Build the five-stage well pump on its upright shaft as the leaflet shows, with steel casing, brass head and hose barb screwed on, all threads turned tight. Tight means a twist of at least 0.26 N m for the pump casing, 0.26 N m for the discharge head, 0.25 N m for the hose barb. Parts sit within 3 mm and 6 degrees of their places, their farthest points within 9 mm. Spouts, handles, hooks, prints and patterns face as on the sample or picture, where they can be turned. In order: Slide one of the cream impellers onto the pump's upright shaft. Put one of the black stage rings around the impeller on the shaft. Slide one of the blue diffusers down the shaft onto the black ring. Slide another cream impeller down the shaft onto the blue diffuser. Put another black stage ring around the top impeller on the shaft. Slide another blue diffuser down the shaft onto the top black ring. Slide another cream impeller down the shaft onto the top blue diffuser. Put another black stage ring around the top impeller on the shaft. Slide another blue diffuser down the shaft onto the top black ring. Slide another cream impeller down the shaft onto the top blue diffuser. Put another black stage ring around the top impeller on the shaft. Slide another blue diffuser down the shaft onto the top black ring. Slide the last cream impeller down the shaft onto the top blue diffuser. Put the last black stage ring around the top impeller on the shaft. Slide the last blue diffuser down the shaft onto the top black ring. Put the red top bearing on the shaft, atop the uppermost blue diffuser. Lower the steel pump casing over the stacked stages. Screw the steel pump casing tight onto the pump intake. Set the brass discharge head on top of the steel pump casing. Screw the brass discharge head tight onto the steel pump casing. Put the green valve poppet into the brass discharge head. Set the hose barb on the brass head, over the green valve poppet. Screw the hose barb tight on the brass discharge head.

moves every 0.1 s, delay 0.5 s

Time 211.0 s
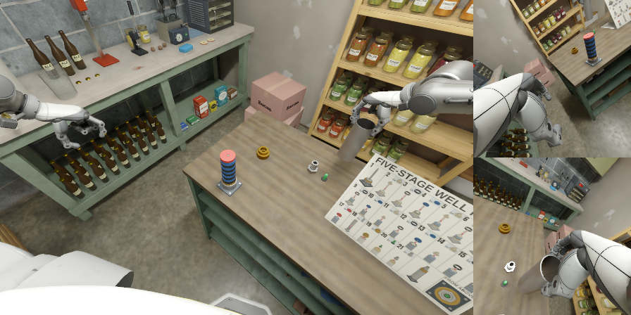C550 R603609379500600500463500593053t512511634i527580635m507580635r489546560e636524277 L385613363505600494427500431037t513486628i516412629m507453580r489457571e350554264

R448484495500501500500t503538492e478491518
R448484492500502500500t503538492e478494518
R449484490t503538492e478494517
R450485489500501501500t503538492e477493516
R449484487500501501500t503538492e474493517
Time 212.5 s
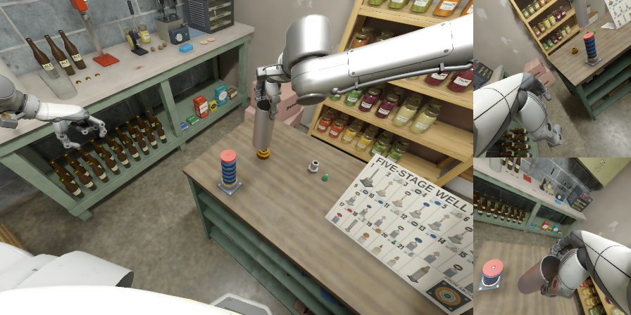C550 R520587372500600499473501596053t512511634i527580635m507580635r489546560e601511302 L385613363505600494427500431037t513486628i516412629m507453580r489457571e351554264

R493510495t503538492
R499506497t503538492
Rt503538492
Rt503538492
Rt503538492
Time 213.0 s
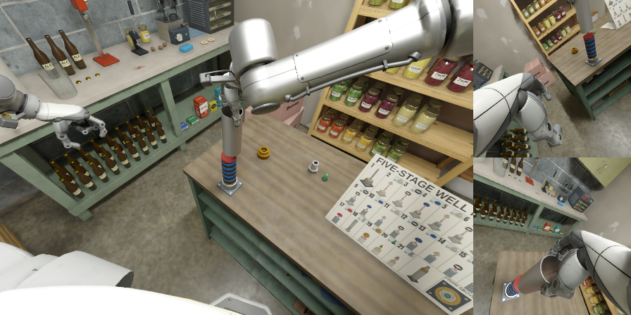C550 R496588364500600499477501597053t512511634i527580635m507580635r489546560e584510308 L385613363505600494427500431037t513486628i516412629m507453580r489457571e351553264

Rt503538492
Rt503538492
Rt503538492
R502498498501501500500t503538492
R502500498t503538492
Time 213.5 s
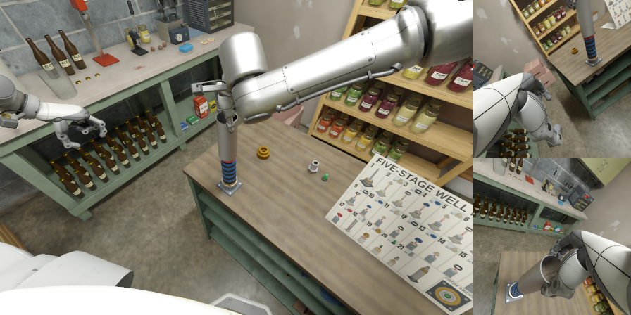C550 R494591363500600499478501597053t512511634i527580635m507580635r489546560e581512310 L385613363505600495427500431037t513486628i516412629m507453580r489457571e351553264

R501502498t503538492
R500503498t503538492
R500503498t503538492
R501504498t503538492
R501504498t503538492
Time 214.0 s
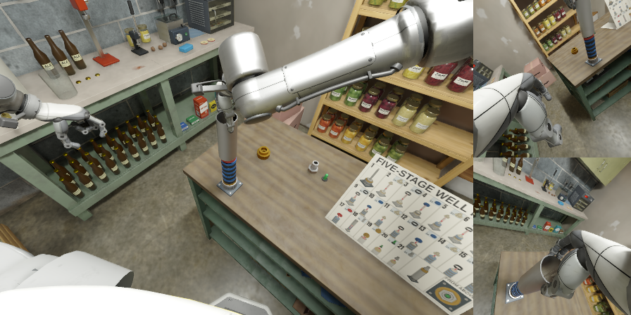C550 R494591363500600500478500598053t512511634i527580635m507580635r489546560e582512310 L385613363505600494427500431037t513486628i516412629m507453580r489457571e351553264

R501503498t503538492i497480495
R501503499t503538492
R501503499t503538492
R501504498t503538492
R501504498t503538492m500482494
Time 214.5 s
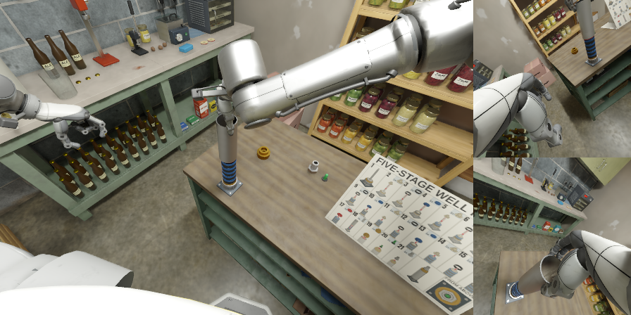C550 R494594363500600500478500598053t512511634i527580635m507580635r489546560e582514311 L385613363505600494427500431037t513486628i516412629m507453580r489457571e351553264

R501503498t503538492
R501503498t503538492
R501503498t503538492e495503502
R501504498t503538492e495503502
R501504498t503538492e496503502
